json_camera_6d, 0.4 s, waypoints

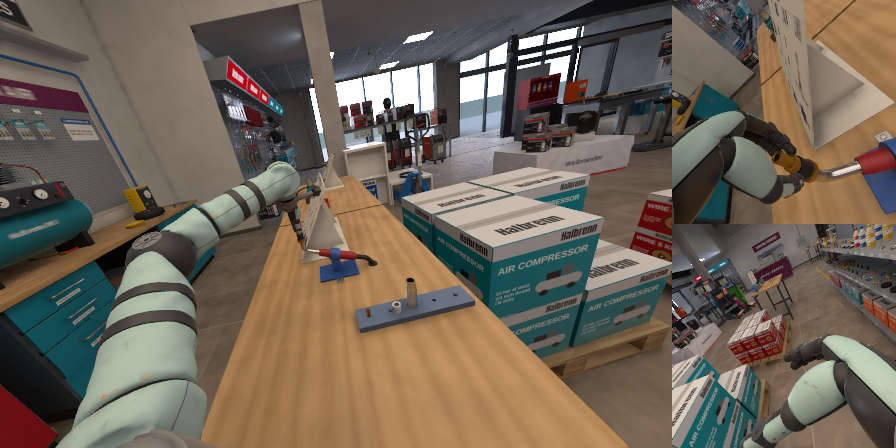R 360 64 -80, 20 -4 98, 98 2 -20, 81, tips 13 -10 103, 18 89 104, 3 90 105. L -117 19 698, 21 91 37, 35 28 -89, 18, tips 11 -26 103, 20 -57 105, 5 -56 104. Base. Head 47 12. Camera 438, -19 -91 -37
{"right": {"position": [0.360, 0.064, -0.080], "rotation": [0.013, -0.999, -0.045, 0.981, 0.021, -0.195], "gripper": 0.081, "thumb": [0.013, -0.010, 0.103], "index": [0.018, 0.089, 0.104], "middle": [0.003, 0.090, 0.105]}, "left": {"position": [-0.117, 0.019, 0.698], "rotation": [0.915, -0.312, 0.257, 0.348, 0.283, -0.894], "gripper": 0.018, "thumb": [0.011, -0.026, 0.103], "index": [0.020, -0.057, 0.105], "middle": [0.005, -0.056, 0.104]}, "base": [0.000, 0.000, 0.000], "head": [0.823, 0.206]}

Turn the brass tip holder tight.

{"right": {"position": [0.359, 0.064, -0.080], "rotation": [0.012, -0.999, -0.046, 0.981, 0.020, -0.194], "gripper": 0.081, "thumb": [0.013, -0.010, 0.103], "index": [0.018, 0.089, 0.104], "middle": [0.003, 0.090, 0.105]}, "left": {"position": [-0.116, 0.019, 0.698], "rotation": [0.498, -0.419, 0.759, 0.846, 0.041, -0.532], "gripper": 0.017, "thumb": [0.011, -0.026, 0.103], "index": [0.020, -0.056, 0.105], "middle": [0.005, -0.055, 0.104]}, "base": [0.000, 0.000, -0.001], "head": [0.823, 0.206]}
